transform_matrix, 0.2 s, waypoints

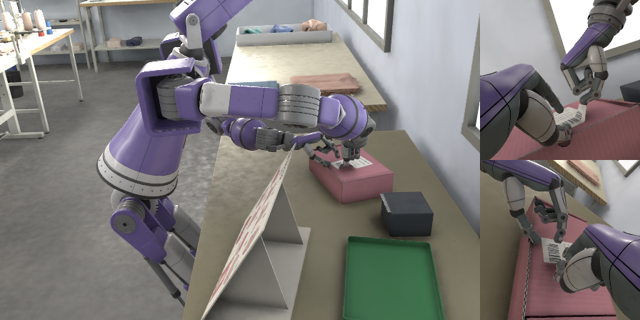R 532 -13 894, 1 3 -100, 12 99 4, 0, tips 22 61 108, 21 42 63, 6 40 64, -10 38 59. L 492 45 899, 68 -31 -67, -72 -10 -68, 10, tips 16 -30 123, 15 -66 126, 6 -44 74, -10 -40 66. Base. Camera 246 -1370 1579, -3 90 -43, 100 1 -5
right matrix: -0.993 0.119 0.009 0.532 0.120 0.992 0.034 -0.013 -0.005 0.035 -0.999 0.894; gripper: 0.000; thumb: 0.022 0.061 0.108; index: 0.021 0.042 0.063; middle: 0.006 0.040 0.064; ring: -0.010 0.038 0.059
left matrix: -0.146 -0.723 0.676 0.492 -0.946 -0.097 -0.309 0.045 0.289 -0.684 -0.670 0.899; gripper: 0.010; thumb: 0.016 -0.030 0.123; index: 0.015 -0.066 0.126; middle: 0.006 -0.044 0.074; ring: -0.010 -0.040 0.066
base: 0.000 0.000 0.000

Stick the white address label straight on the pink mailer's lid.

right matrix: -0.993 0.119 0.007 0.534 0.119 0.992 0.032 -0.010 -0.003 0.033 -0.999 0.897; thumb: 0.022 0.064 0.105; index: 0.021 0.042 0.064; middle: 0.006 0.039 0.065
left matrix: -0.142 -0.732 0.666 0.492 -0.947 -0.096 -0.308 0.044 0.289 -0.674 -0.679 0.887; gripper: 0.043; thumb: 0.014 0.002 0.125; index: 0.014 -0.067 0.126
base: 0.000 0.000 0.001
